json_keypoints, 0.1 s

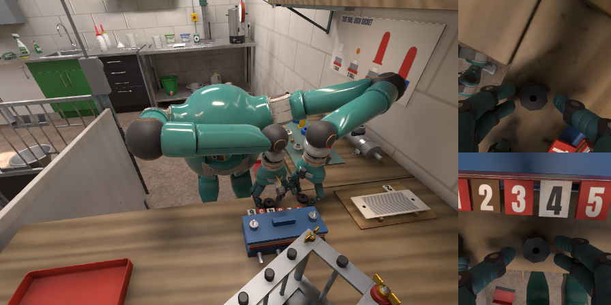R 373 116 29, 0 2 -100, 9 -100 -2, 45, tips 0 -31 145, 12 31 147, -12 30 147. L 376 230 28, -1 -1 -100, 91 41 -2, 44, tips 0 31 145, 12 -30 147, -12 -30 147. Base. Camera 797 -46 552, -80 8 -60, 13 99 -5
{"right": {"points": [373.0, 113.4, 148.8, 369.7, 148.3, 29.5, 375.4, 83.9, 28.0], "thumb": [0.0, -31.3, 145.1], "index": [11.5, 30.5, 146.7], "middle": [-11.5, 30.3, 146.7]}, "left": {"points": [377.4, 230.7, 147.9, 405.1, 242.7, 27.5, 346.6, 216.5, 28.4], "thumb": [0.0, 30.8, 145.1], "index": [11.5, -30.3, 146.7], "middle": [-11.5, -30.4, 147.0]}, "base": [0.0, 0.0, 0.000]}

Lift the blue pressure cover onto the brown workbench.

{"right": {"points": [372.8, 113.4, 180.0, 369.5, 148.5, 60.7, 375.3, 83.7, 59.3], "thumb": [0.0, -30.7, 145.1], "index": [11.5, 30.6, 146.6], "middle": [-11.5, 30.4, 146.6]}, "left": {"points": [377.3, 230.8, 175.8, 405.2, 242.7, 55.3, 346.4, 216.7, 56.3], "index": [11.5, -30.4, 146.6], "middle": [-11.5, -30.5, 146.9]}}
